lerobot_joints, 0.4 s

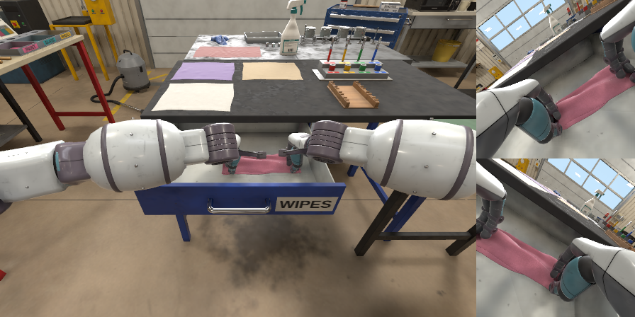R joints 114 51 -92 109 34 -62 75, 822 -184 738, 16 0 -99, 99 -1 16, 8, tips 21 44 153, 30 72 155, 6 73 154. L joints 111 34 -89 106 30 -74 80, 817 20 738, 16 -1 -99, -99 0 -16, 8, tips 21 -44 153, 30 -72 154, 6 -72 154. Torso joints 277. Base. Head 0 40. Camera 263 0 1236, 77 0 -64, 0 -100 0
{"right_j1.pos": 113.8, "right_j2.pos": 51.0, "right_j3.pos": -92.2, "right_j4.pos": 109.2, "right_j5.pos": 34.2, "right_j6.pos": -62.4, "right_j7.pos": 74.5, "right_grip.pos": 6, "right_thumb_x.pos": 21.3, "right_thumb_y.pos": 44.3, "right_thumb_z.pos": 152.8, "right_index_x.pos": 29.8, "right_index_y.pos": 72.2, "right_index_z.pos": 154.7, "right_middle_x.pos": 5.8, "right_middle_y.pos": 72.5, "right_middle_z.pos": 154.0, "left_j1.pos": 111.0, "left_j2.pos": 34.3, "left_j3.pos": -88.9, "left_j4.pos": 106.2, "left_j5.pos": 30.4, "left_j6.pos": -74.4, "left_j7.pos": 80.3, "left_grip.pos": 7, "left_thumb_x.pos": 21.3, "left_thumb_y.pos": -43.7, "left_thumb_z.pos": 152.7, "left_index_x.pos": 29.8, "left_index_y.pos": -72.4, "left_index_z.pos": 154.4, "left_middle_x.pos": 5.8, "left_middle_y.pos": -71.9, "left_middle_z.pos": 154.3, "t1.pos": 277.1, "forward.pos": 0.0, "left.pos": 0.0, "turn_left.pos": 0.0, "pan.pos": 0.0, "tilt.pos": 40.0}

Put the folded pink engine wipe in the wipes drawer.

{"right_j1.pos": 114.0, "right_j2.pos": 50.5, "right_j3.pos": -92.1, "right_j4.pos": 107.9, "right_j5.pos": 35.8, "right_j6.pos": -62.1, "right_j7.pos": 73.4, "right_grip.pos": 31, "right_thumb_x.pos": 21.7, "right_thumb_y.pos": 24.9, "right_thumb_z.pos": 153.1, "right_index_x.pos": 29.8, "right_index_y.pos": 84.9, "right_index_z.pos": 154.7, "right_middle_x.pos": 5.8, "right_middle_y.pos": 89.0, "right_middle_z.pos": 153.8, "left_j1.pos": 111.1, "left_j2.pos": 33.9, "left_j3.pos": -88.7, "left_j4.pos": 105.0, "left_j5.pos": 31.6, "left_j6.pos": -73.9, "left_j7.pos": 79.4, "left_grip.pos": 30, "left_thumb_x.pos": 21.2, "left_thumb_y.pos": -25.4, "left_thumb_z.pos": 152.8, "left_index_x.pos": 29.8, "left_index_y.pos": -85.5, "left_index_z.pos": 154.4, "left_middle_x.pos": 5.8, "left_middle_y.pos": -85.4, "left_middle_z.pos": 154.2, "t1.pos": 276.9, "forward.pos": 0.1, "left.pos": -0.1, "turn_left.pos": 0.0, "pan.pos": -0.1, "tilt.pos": 40.1}
